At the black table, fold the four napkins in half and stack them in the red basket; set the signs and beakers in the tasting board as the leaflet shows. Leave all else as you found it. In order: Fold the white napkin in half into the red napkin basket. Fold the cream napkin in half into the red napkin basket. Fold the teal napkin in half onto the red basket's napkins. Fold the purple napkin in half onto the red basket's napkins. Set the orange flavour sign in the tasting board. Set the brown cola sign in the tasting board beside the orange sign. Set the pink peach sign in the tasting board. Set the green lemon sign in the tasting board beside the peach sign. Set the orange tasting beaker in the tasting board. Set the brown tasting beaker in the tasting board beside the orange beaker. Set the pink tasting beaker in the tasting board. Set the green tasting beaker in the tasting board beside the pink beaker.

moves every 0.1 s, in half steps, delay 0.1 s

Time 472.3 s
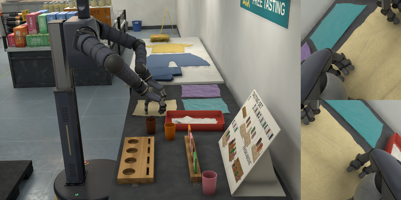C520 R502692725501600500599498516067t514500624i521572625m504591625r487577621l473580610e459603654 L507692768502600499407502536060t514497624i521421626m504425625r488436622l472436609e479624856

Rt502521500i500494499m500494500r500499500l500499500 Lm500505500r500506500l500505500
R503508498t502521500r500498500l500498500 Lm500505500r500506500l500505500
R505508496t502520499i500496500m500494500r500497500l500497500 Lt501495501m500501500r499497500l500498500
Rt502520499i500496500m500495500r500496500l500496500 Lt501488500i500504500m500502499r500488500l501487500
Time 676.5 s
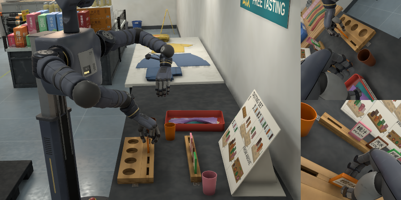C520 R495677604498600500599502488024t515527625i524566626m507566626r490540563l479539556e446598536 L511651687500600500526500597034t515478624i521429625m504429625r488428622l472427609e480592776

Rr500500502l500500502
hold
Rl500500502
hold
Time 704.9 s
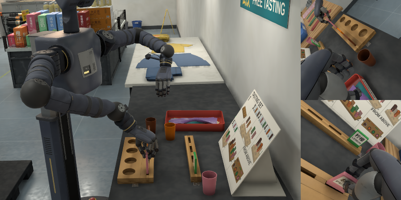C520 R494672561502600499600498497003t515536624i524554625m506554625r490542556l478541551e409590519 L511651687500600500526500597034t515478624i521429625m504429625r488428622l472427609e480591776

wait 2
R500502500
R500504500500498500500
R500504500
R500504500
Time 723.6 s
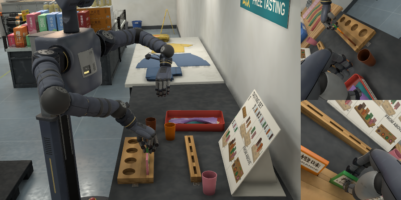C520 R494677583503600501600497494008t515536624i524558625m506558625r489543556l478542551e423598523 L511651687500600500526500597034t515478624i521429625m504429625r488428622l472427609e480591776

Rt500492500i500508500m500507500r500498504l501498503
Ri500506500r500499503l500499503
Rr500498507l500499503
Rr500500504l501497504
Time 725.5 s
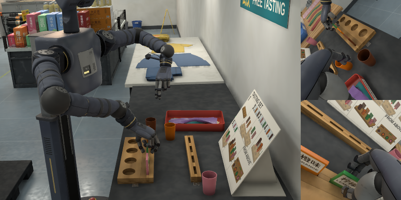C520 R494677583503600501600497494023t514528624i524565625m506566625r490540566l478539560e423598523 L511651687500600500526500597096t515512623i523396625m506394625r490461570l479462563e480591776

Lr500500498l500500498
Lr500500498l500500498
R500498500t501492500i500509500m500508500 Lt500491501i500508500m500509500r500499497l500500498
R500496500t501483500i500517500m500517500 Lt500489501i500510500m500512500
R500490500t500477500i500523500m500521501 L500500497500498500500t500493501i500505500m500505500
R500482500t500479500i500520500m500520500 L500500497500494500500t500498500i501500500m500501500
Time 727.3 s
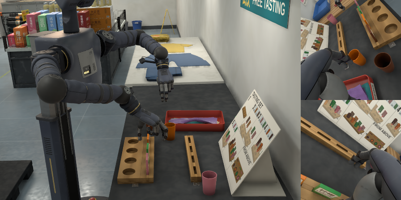C520 R500661578502600501600499493080t515499625i524594626m507594625r490540566l478539560e422587522 L513652676500600500483500599079t515500625i524406625m506406625r490460567l478461560e483594774

R532492470498504501500 L506504475499474498500
R532494470 L503504475500474500500
R534496472500504500500 L503504475501474502500
R534500472500504500500 L505506474500474500500
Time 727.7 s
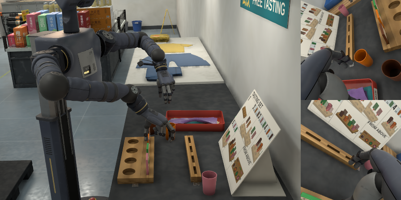C520 R507659571500600500600500490080t515499625i524594626m507594625r490540566l478539560e424585523 L515653671500600500464500593079t515500625i524406625m506406625r490460567l478461560e487598771

R531500471500504500500e511490504 L508506474500474500500
R531500471500504500500 L506506475500474500500
R534500472500506500500 L505506474500474500500
R534502472500506500500 L505508474500474500500
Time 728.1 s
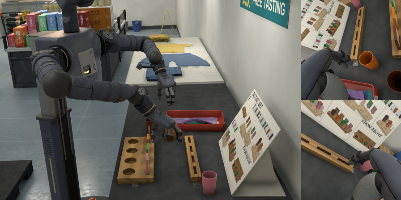C520 R513659565500600500599500487080t515499625i524594626m507594625r490540566l478539560e426584524 L516654665500600500447500585079t515500625i524406625m506406625r490460567l478461560e491604766

R534500469499506498500 L506508475500474500500
R534500469499504498500 L506508475500474500500
R534500472500504500500 L504508476500476500500
R534500472500506500500 L504508476502476499500
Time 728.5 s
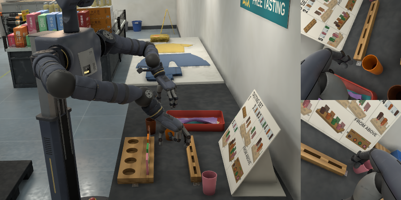C520 R521659558500600500599500483080t515499625i524594626m507594625r490540566l478539560e429585525 L517656660499600500432500573079t515500625i524406625m506406625r490460567l478461560e496611759

R534500472 L504508476502478499500
R535500470500504500500e521500511 L504510476500480500500
R534502469500504500500e521496511 L506512478500480500500e517522464
R534500472499504498500 L506512478500480500500
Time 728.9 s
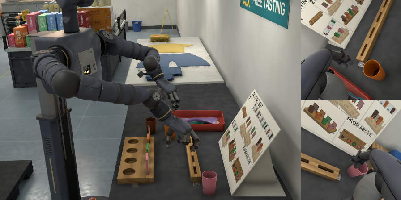C520 R528659552500600500598500480080t515499625i524594626m507594625r490540566l478539560e433585527 L518658655500600500420500560079t515500625i524406625m506406625r490460567l478461560e500617751

R534502472499504498500 L506510478500482500500
R534504472500504500500 L504514476500484500500
R534506469500504500500 L504516476502486499500
R534508472 L504518476502486499500
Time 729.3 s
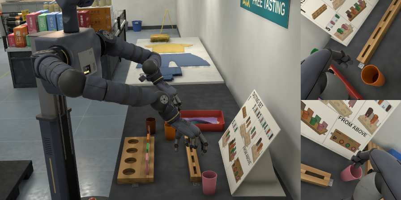C520 R535660546500600500597500477080t515499625i524594626m507594625r490540566l478539560e438586530 L519661650499600500413500549079t515500625i524406625m506406625r490460567l478461560e503622743

R531510471499502498500 L505520481500486500500
R531510471499504498500 L504522482499488498500
R531514471 L503524485499490498500
R532516473500502500500 L501526489500494500500
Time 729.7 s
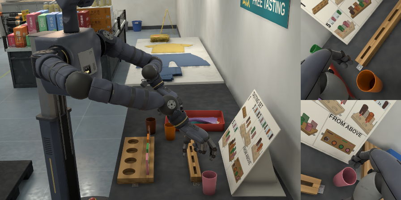C520 R542662539500600500597500475080t515499625i524594626m507594625r490540566l478539560e443589533 L520665645500600500408500540079t515500625i524406625m506406625r490460567l478461560e504627736

R530518474500504500500 L502530493500496500500
R529518475 L502534496500498500500
R521518481 L502538499500498500500
R514514489 L500538500
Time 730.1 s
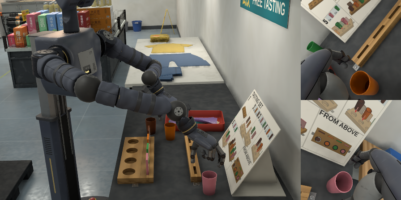C520 R548665534500600500596500473080t515499625i524594626m507594625r490540566l478539560e449594538 L521670643500600500407500537079t515500625i524406625m506406625r490460567l478461560e503631734

R506510495 L499534498
R503506498 L499526498e498504501
Re504496502 L500520500
L501512502
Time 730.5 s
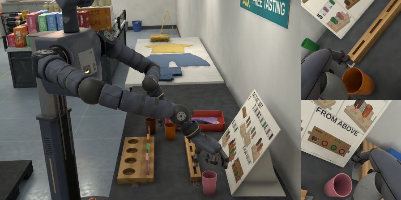C520 R551668532500600500596500473080t515499625i524594626m507594625r490540566l478539560e451596540 L521679643500600500407500536079t515500625i524406625m506406625r490460567l478461560e501633734

L498506501
hold
R500500500
hold
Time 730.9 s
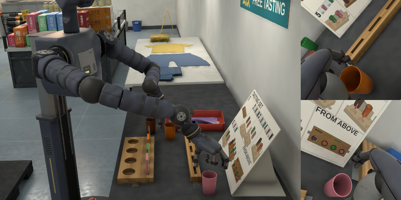C520 R551668532500600500596500473080t515499625i524594626m507594625r490540566l478539560e451595540 L521680643500600500407500536079t515500625i524406625m506406625r490460567l478461560e501633734

hold
L500500497t500497500i500505500m500505500
L501500494
L501500494t500497500i500505500m500505500
Lt500497500i500505500m500505500
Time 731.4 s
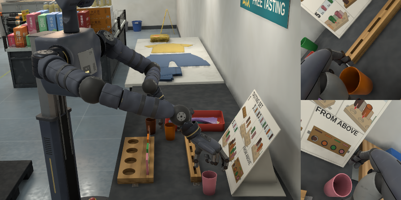C520 R551669532500600500596500473080t515499625i524594626m507594625r490540566l478539560e451595540 L521681643500600500407500536072t515497625i524410625m506410625r490460567l478461560e501634733

Li500505500m500505500
R500500500 Lt500497500i500505500m500505500
Lt500497500i500505500m500505500
Lt500497500i500505500m500505500
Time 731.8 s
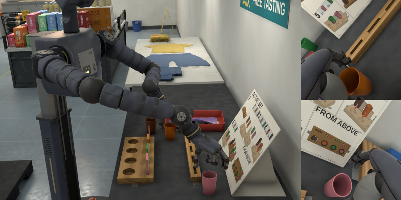C520 R551669532500600500596500473080t515499625i524594626m507594625r490540566l478539560e451595540 L521681642500600500407500536063t515494625i524417625m506416625r490460567l478461560e501634733

Lt500497500i500505500m500505500
Lt500497500i500505500m500505500
Lt500497500i500505500m500505500
Lt500496500i500505500m500505500
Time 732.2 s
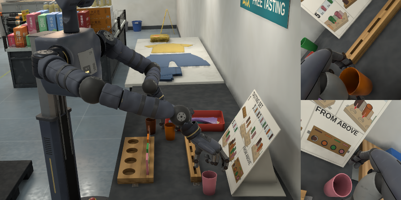C520 R551669531500600500596500473080t515499625i524594626m507594625r490540566l478539560e451595540 L521681642500600500407500536053t515491625i524423625m506422625r490460567l478461560e501634733

Lt500496500i500505500m500505500
Lt500496500i500505500m500505500
Lt500499500i500501500m500501500
Lt500494499i500502499m500501499r500500499l501499499
Lt500489499i499503499m500503499r500500497l501499497
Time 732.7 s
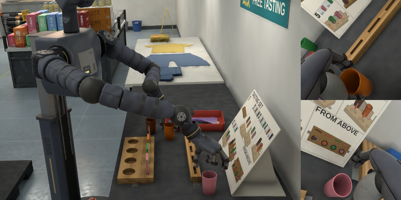C520 R551669532500600500596500473080t515499625i524594626m507594625r490540566l478539560e451595540 L521681642500600500407500536047t515489625i524427626m506427626r490460567l478461560e501634733

Lt501487498i499505499m500505498
Lt501489499r500500497l501500497
Lt501488499i500508499m500507498r500500497
Lr500500497l500500498
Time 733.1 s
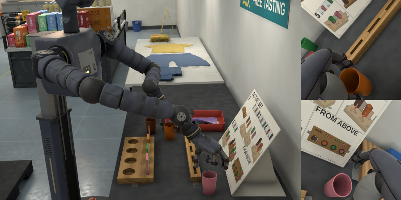C520 R551669532500600500596500473080t515499625i524594626m507594625r490540566l478539560e451595540 L521681642500600500407500536045t515487624i523427625m506427625r490460563l479460557e501634733

Lr500500497l500500498
hold
L500496500i499506499m500506499r500499497l500499498
L500490500
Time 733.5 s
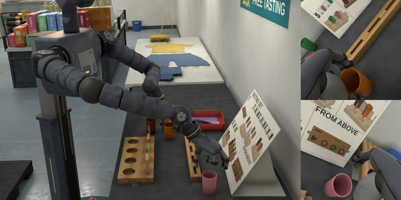C520 R551669532500600500596500473080t515499625i524594626m507594625r490540566l478539560e451595540 L521681642500600500407500536045t515487624i524428625m506427625r490460560l479460554e501634733

L500484500
L500482500r500499498l500499498
L499478498
L499476498
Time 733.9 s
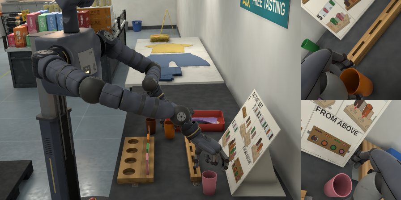C520 R551669532500600500596500473080t515499625i524594626m507594625r490540566l478539560e451595540 L521677642500600500407500536045t515487624i524428625m506427625r490459557l478459552e502633733

L499472498r499499499
L498466497
L494460492
L493456491
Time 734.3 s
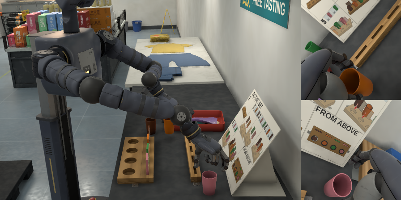C520 R551669532500600500596500473080t515499625i524594626m507594625r490540566l478539560e451595540 L520671642500600500407500536045t515487624i524428625m506427625r490458556l478459551e503631732

L490454487
L488454484e519486475
L483456478
L478458472
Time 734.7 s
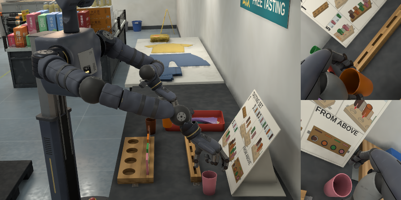C520 R551669532500600500596500473080t515499625i524594626m507594625r490540566l478539560e451595540 L518661639500600500407500536045t515487624i524428625m506427625r490458556l478459551e506629728

L469462463
L464464457
L460472455
L459482456
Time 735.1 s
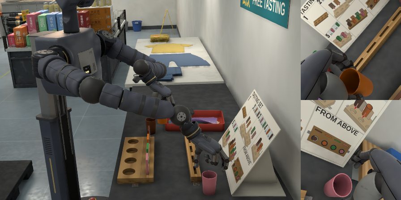C520 R551669532500600500596500473080t515499625i524594626m507594625r490540566l478539560e451595540 L511653631500600500407500536045t515487624i524428625m506427625r490458556l478459551e509629716

L457488457
L457492457
L454494457e501496436
L453496458e511476439
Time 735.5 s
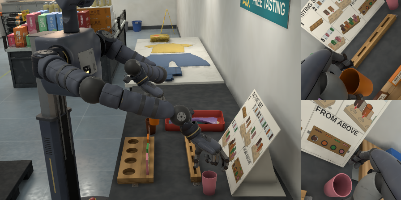C520 R551669532500600500596500473080t515499625i524594626m507594625r490540566l478539560e451595540 L502651622500600500407500536045t515487624i524428625m506427625r490458556l478459551e509631702

L452498461e515464441
L453502463e513460442
L452508464e507464444
L452514464e503464445
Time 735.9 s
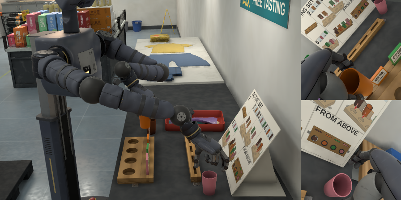C520 R551669531500600500596500473080t515499625i524594626m507594625r490540566l478539560e451596540 L493651614500600500407500536045t515487624i524428625m506427625r490458556l478459551e511625689

L456518469e499470450
L462522477e498476458
L468526482e497482467
L473530485e496484472
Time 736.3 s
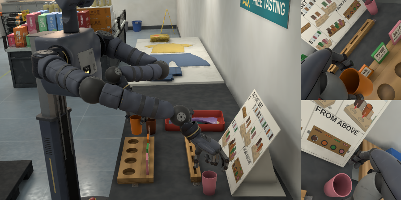C520 R551669531500600500596500473080t515499625i524594626m507594625r490540566l478539560e451596540 L483655608500600500407500536045t515487624i524428625m506427625r490458556l478459551e511618678

L477534487e499480476
L481534492e497484480
L488530494e496496488
L493528498e495508496
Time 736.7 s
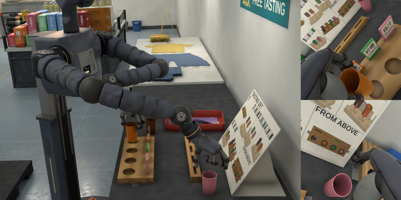C520 R551669531500600500596500473080t515499625i524594626m507594625r490540566l478539560e451595540 L478662605500600500407500536045t515487624i524428625m506427625r490458556l478459551e510615672

L494526499e494512499
L497522500
L499520498
L499520498
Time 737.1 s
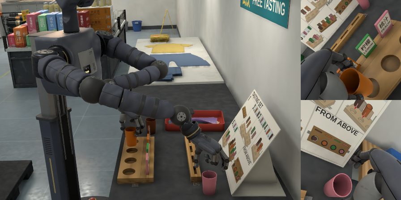C520 R551669532500600500596500473080t515499625i524594626m507594625r490540566l478539560e451595540 L477668604500600500407500536045t515487624i524428625m506427625r490458556l478459551e509617672

L498518501
L498514501
hold
L500502500
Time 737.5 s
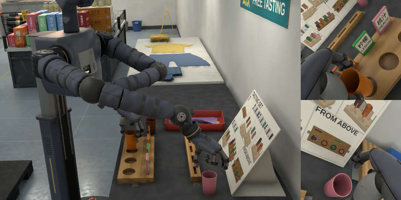C520 R551669531500600500596500473080t515499625i524594626m507594625r490540566l478539560e451595540 L477671604500600500407500536045t515487624i524428625m506427625r490458556l478459551e509619672

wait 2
L500500500
L500504497
L502508496
L500508497
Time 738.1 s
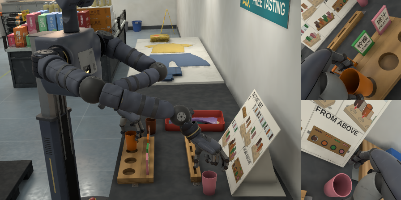C520 R551669532500600500596500473080t515499625i524594626m507594625r490540566l478539560e451595540 L477672604500600500407500536045t515487624i524428625m506427625r490458556l478459551e508619672

L500508497
L499508498
L500508500
L500508500
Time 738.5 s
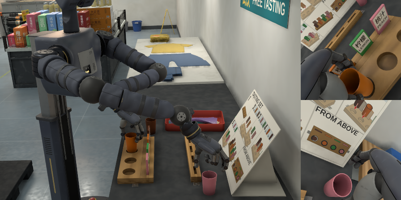C520 R551669531500600500596500473080t515499625i524594626m507594625r490540566l478539560e451595540 L477674603500600500407500536045t515487624i524428625m506427625r490458556l478459551e508620672

L501510502
L500510500
L500508500
L500508500
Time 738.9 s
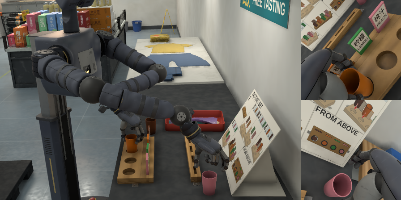C520 R551669531500600500596500473080t515499625i524594626m507594625r490540566l478539560e451595540 L477676603500600500407500536045t515487624i524428625m506427625r490458556l478459551e508621672

L500508500
L500506500
L498506501t502487499i498507499r500499500
L498506501
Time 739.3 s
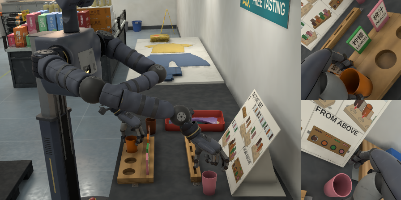C520 R551669531500600500596500473080t515499625i524594626m507594625r490540566l478539560e451595540 L477678603500600500407500536045t515487624i524428625m506427625r490458556l478459551e507622673

L500504500
L500504500
L500504500
L500504500e502496496
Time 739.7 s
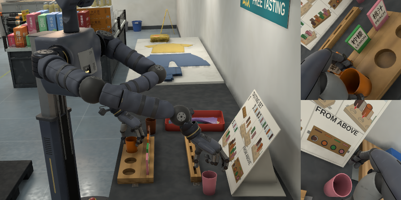C520 R551669531500600500596500473080t515499625i524594626m507594625r490540566l478539560e451595540 L477679603500600500407500536045t516487625i523428626m506428625r490457556l478459551e507622673

hold
L500500500t499487499
hold
hold
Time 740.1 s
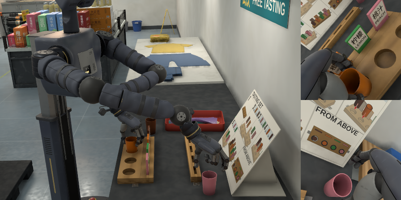C520 R551669532500600500596500473080t515499625i524594626m507594625r490540566l478539560e451596540 L477679603500600500407500536045t516488625i523428626m506428625r490457556l478459551e507622672

hold
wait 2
Lt500489499i500506499m501505499
Lt500495500i500502500m500502500
Lt500501500i500499500m500499500
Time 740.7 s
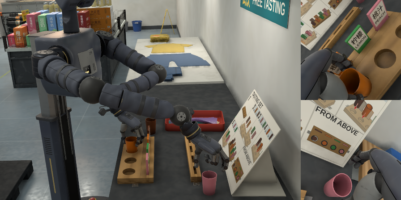C520 R551669531500600500596500473080t515499625i524594626m507594625r490540566l478539560e451596540 L477679603500600500407500536045t515488625i523428626m506428625r490457556l478459551e507622672

Lt500502500i499498500m500498500
Lt500503500i499497500m500497500
Lt500504500i500496500m500496500
Lt500509500i500487500m500487500r500501502l500500502
Lt500510500i501484500m500484500r500502506l500501503
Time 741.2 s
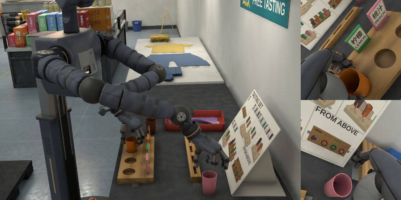C520 R551669531500600500596500473080t515499625i524594626m507594625r490540566l478539560e451596540 L477679603500600500407500536051t515491625i523425626m506425626r490457556l478459551e507622672

Lt500505500r500501505l501502506
hold
Lt500499500r500500502l500500503
Lr500500502l500500502
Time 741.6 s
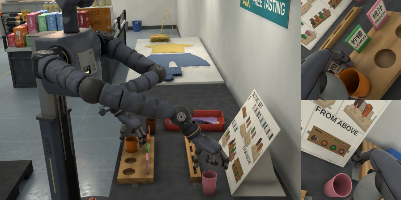C520 R551669531500600500596500473080t515499625i524594626m507594625r490540566l478539560e451596540 L477679603500600500407500536076t515499625i524409626m506409626r490459562l479460556e507622672

Lr500500502
Lr500500502
Ll500500501
hold
L498498501r500501501
L498494501
L500488500r500501501
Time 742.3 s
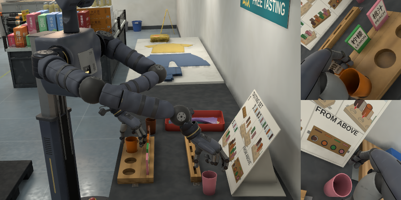C520 R551669531500600500596500473080t515499625i524594626m507594625r490540566l478539560e451596540 L477679603500600500407500536076t515499625i524409626m506408626r490459565l478461559e507622672

L501482502
L501474502
L500466500
L500462503
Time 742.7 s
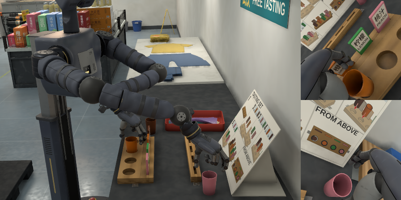C520 R551669531500600500596500473080t515499625i524594626m507594625r490540566l478539560e451596540 L477675604500600500407500536076t515499625i524409626m506408626r490460566l478460559e508620672

L501460507
L504464515500496500500
L510472525500494500500
L511482534500492500500
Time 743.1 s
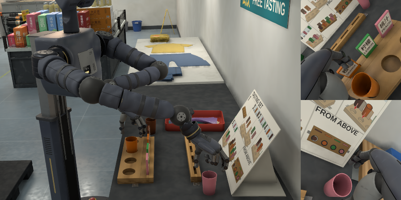C520 R551669531500600500596500473080t515499625i524594626m507594625r490540566l478539560e451596540 L477667605500600500406500535076t515499625i524409626m506408626r490460566l478460559e509617673

L512488539500490500500e516482523
L513494540500490500500e519470521
L513496540500490500500e517476525
L513500540501490502500e514480525
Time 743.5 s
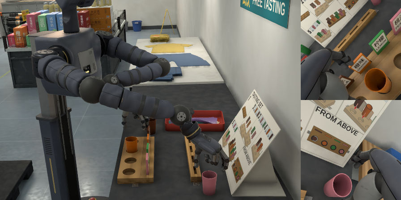C520 R551669532500600500596500473080t515499625i524594626m507594625r490540566l478539560e451595540 L480664613500600499404500529076t515499625i524409626m506408626r490460566l478460559e513614678

L513500540501490502500e514474522
L515502542502490499500e514478525
L513500540502490499500e511482524
L513500540500490500500e513472523
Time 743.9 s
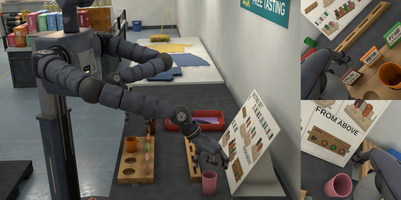C520 R551669532500600500596500473080t515499625i524594626m507594625r490540566l478539560e451595540 L483664622500600500402500522076t515499625i524409626m506408626r490460566l478460559e516609683

L513502540500490500500e514464522
L513502540500490500500e511476527
L513502540500490500500e507490532
L513502540500492500500
